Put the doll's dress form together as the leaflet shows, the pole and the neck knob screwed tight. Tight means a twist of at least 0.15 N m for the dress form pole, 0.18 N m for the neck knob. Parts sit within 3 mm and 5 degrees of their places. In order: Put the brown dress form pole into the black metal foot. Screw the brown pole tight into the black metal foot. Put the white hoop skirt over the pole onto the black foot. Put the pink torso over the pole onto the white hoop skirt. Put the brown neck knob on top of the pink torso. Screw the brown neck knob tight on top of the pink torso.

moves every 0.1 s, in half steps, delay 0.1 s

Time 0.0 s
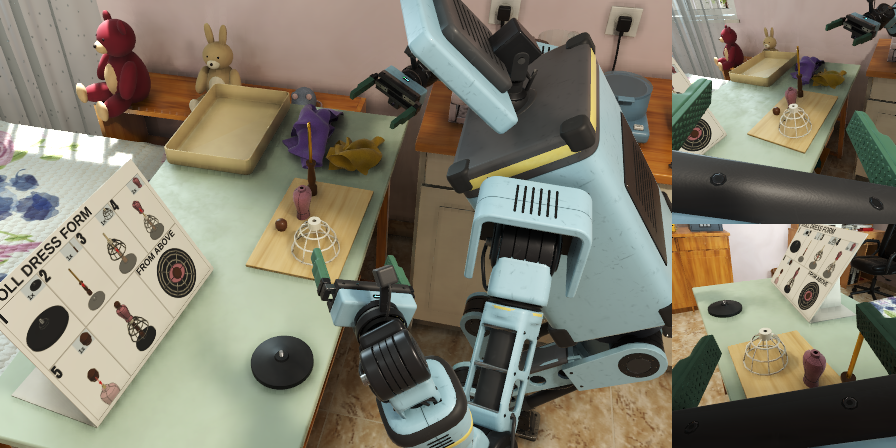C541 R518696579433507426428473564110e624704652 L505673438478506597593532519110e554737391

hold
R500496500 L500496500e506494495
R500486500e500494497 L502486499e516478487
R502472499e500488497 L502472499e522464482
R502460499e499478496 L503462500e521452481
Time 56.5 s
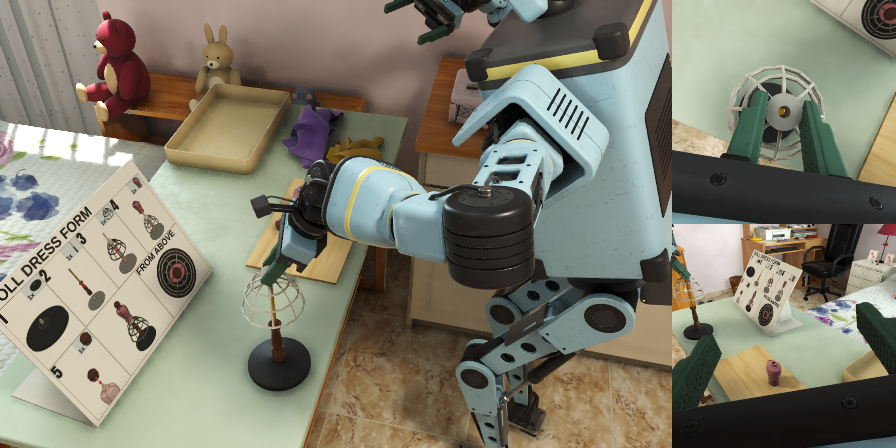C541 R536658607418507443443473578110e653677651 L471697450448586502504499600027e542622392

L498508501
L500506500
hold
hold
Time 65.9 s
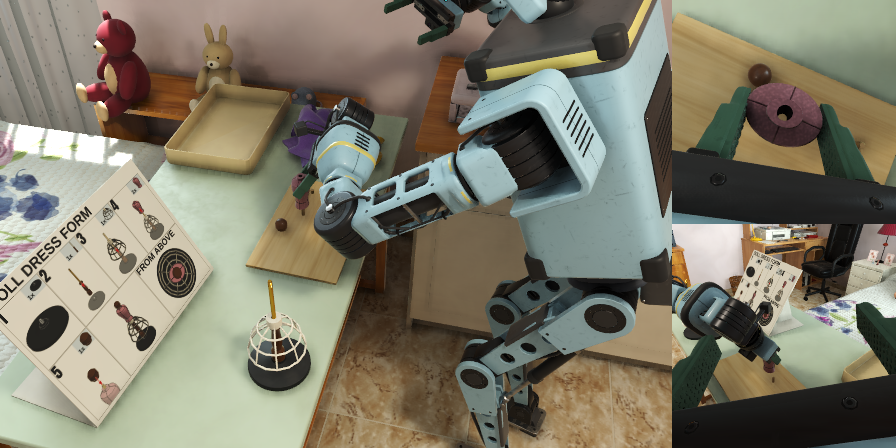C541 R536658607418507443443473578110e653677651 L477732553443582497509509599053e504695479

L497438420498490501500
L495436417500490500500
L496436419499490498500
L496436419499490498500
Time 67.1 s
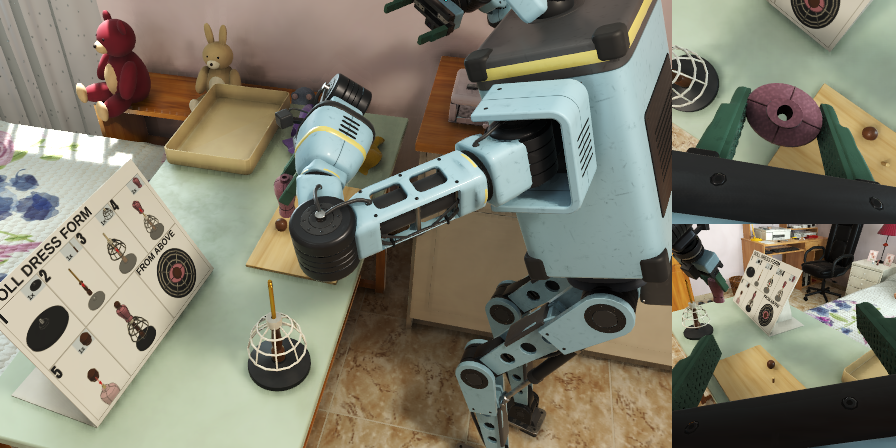C541 R536658607418507443443473578110e653677651 L474692498446583485487510599053e496660433

L492458404499490498500e549460414
L492466401499490498500
L492472401500490500500
L492482398500490500500
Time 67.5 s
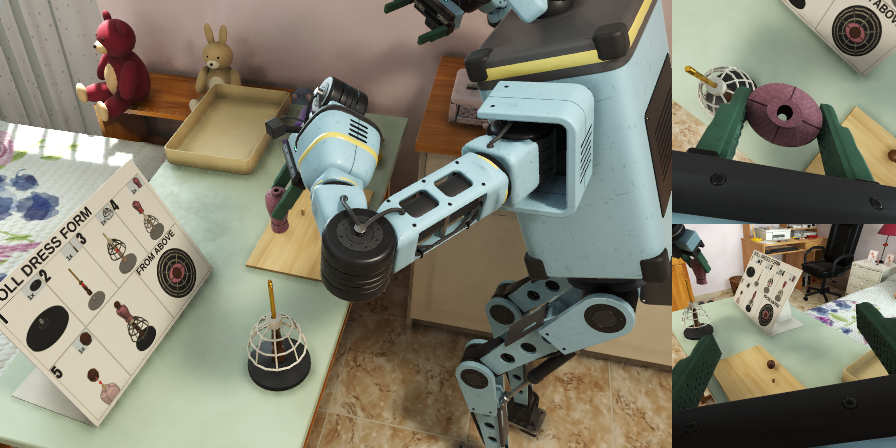C541 R535658607418507443443473578110e653677651 L472684476447583481480510598053e507650413

L492492398500490500500
L494504410499492498500
L494514425499494498500
L494520448498496501500
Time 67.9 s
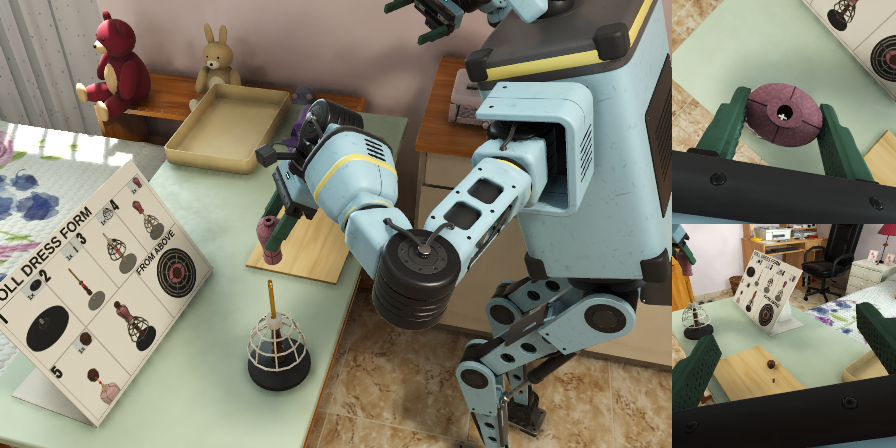C541 R536658606418507443443473578110e653677651 L471683456449583478474510596053e524645397

L496522470498496501500
L499518486500498500500
L499512496
hold
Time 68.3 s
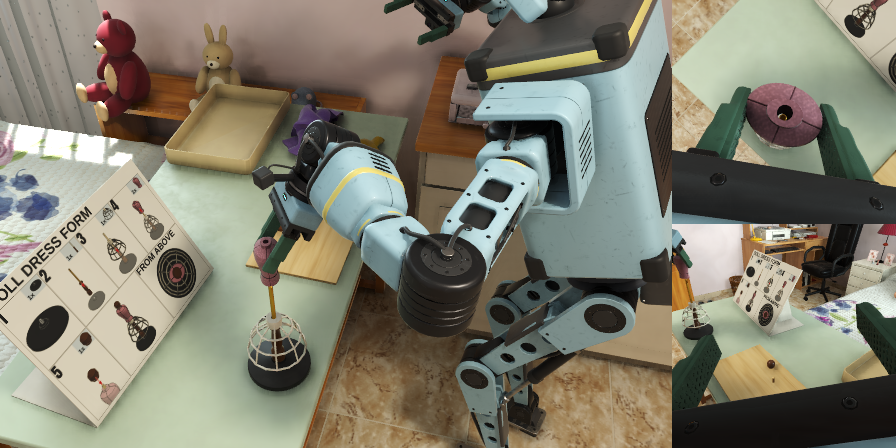C541 R535658607418507443443473578110e653677651 L470688449450583476472510595053e531643393

hold
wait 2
L498500501
L498502501
L498504501
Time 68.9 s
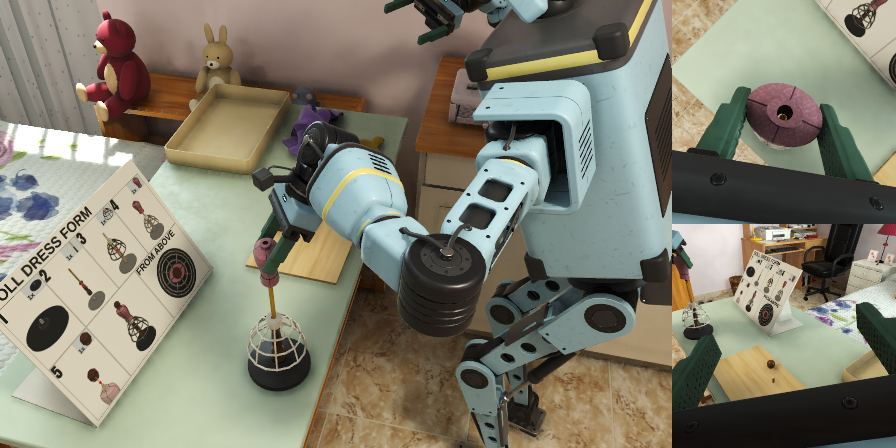C541 R536658607418507443443473578110e653677651 L470688450450583476472510595053e531643393

L500508500
L500510500
L500508500
L500504500
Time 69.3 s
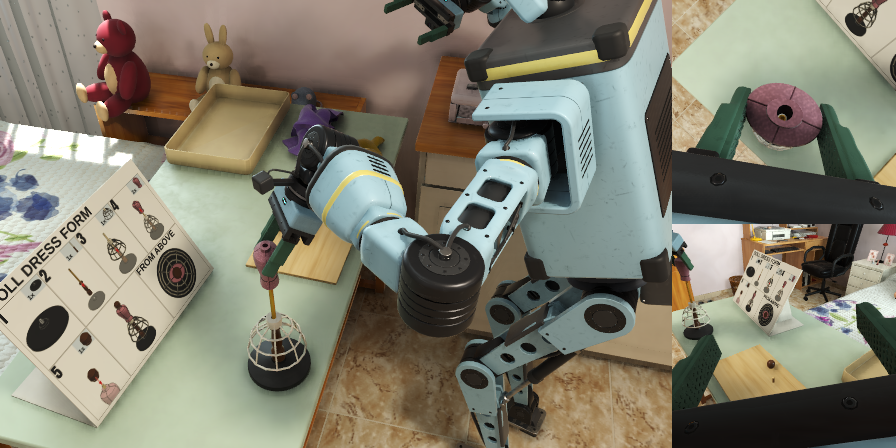C541 R536658607418507443443473578110e653677651 L470690450450583476472510595053e531643393

L500502500
hold
hold
L500510500
L500524500
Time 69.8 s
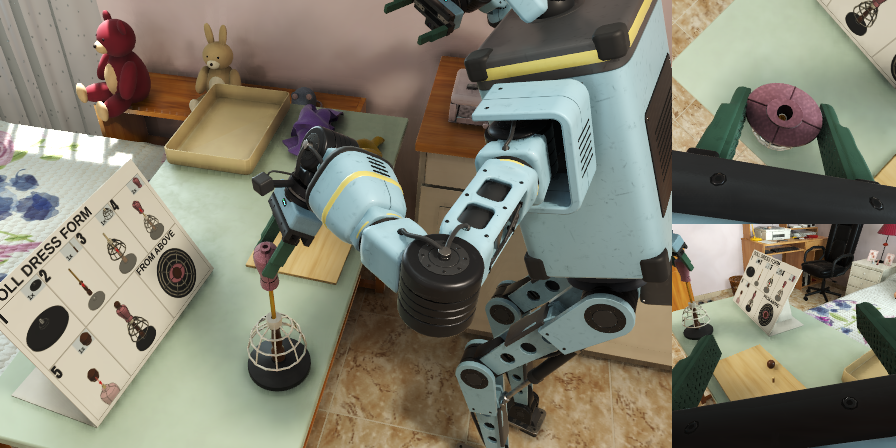C541 R536658607418507443443473578110e653677651 L470690450450583476472510595053e531643393

L500540500
L500554500
L498562501
L498562501
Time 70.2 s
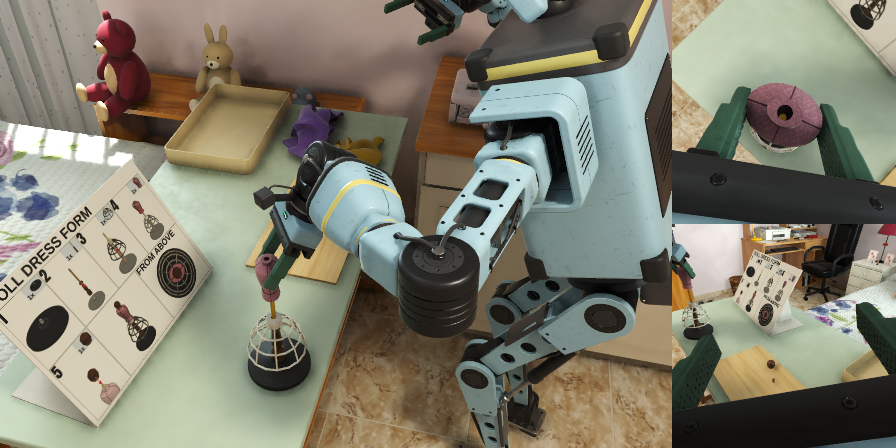C541 R536658607418507443443473578110e653677651 L470699450450583476472510595053e530644393

L500554500
L500544500
L498530501
L498514501
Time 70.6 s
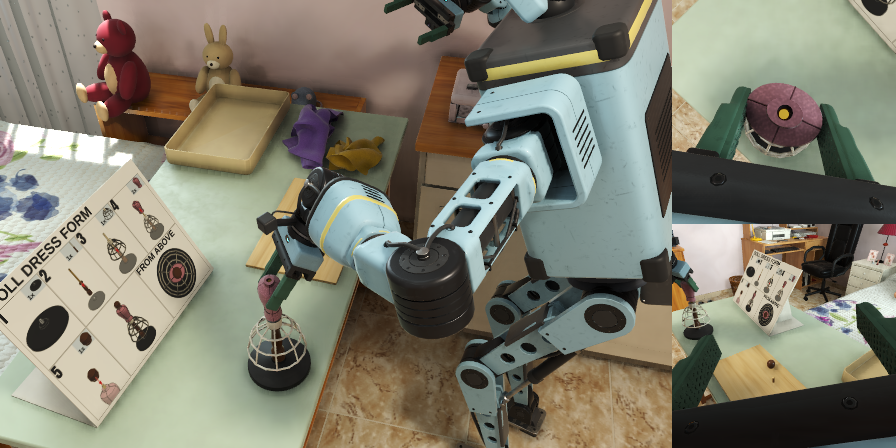C541 R536658607418507443443473578110e653677651 L470711450450583476472510595053e528646395

L500506500
hold
hold
hold
